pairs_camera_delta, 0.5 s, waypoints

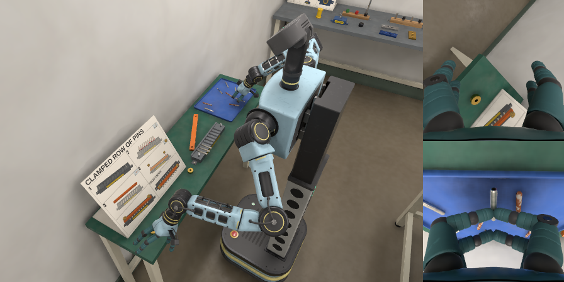R 146 -251 1789, -40 46 79, -48 63 -61, 0, tips 19 -7 109, 19 7 110, -19 6 108, -19 -6 108. L -205 376 1096, -46 79 39, -78 -16 -60, 112, tips 19 66 131, 19 -66 131, -19 -66 131, -19 66 131. Base. Camera 1134, 1 -70 -72

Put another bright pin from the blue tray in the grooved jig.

R: position x=-50 y=+47 z=-97 rotation rx=+0.1 ry=-0.3 rz=-0.4 thumb thumb_x=+0 thumb_y=+4 thumb_z=-3 index index_x=+0 index_y=-8 index_z=-7 middle middle_x=+0 middle_y=-5 middle_z=-4 ring ring_x=+0 ring_y=+6 ring_z=-4 | L: position x=+0 y=+0 z=+0 rotation rx=+0.1 ry=+0.0 rz=+0.0 index index_x=+0 index_y=+0 index_z=+0 middle middle_x=+0 middle_y=+0 middle_z=+0 ring ring_x=+0 ring_y=+0 ring_z=+0 | base forward=+0 left=+0 turn_left=+0.0
